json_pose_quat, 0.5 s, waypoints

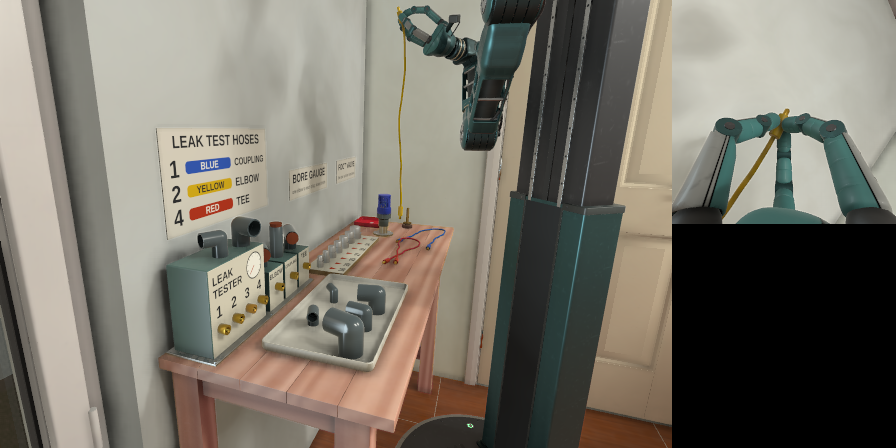R 153 -351 1516, 77 -32 55, -59 -69 42, 9, tips 0 -14 151, 6 3 147, -14 8 151. Base. Camera 648 741 1211, -26 -94 -24, -96 26 1
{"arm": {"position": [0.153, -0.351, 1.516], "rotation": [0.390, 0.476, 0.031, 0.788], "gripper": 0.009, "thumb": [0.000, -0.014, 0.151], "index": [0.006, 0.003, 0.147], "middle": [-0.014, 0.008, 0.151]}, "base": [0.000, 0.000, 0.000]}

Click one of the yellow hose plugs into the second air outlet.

{"arm": {"position": [0.153, -0.351, 1.517], "gripper": 0.000, "thumb": [-0.001, -0.003, 0.145], "index": [0.006, 0.002, 0.147], "middle": [-0.004, -0.005, 0.144]}}
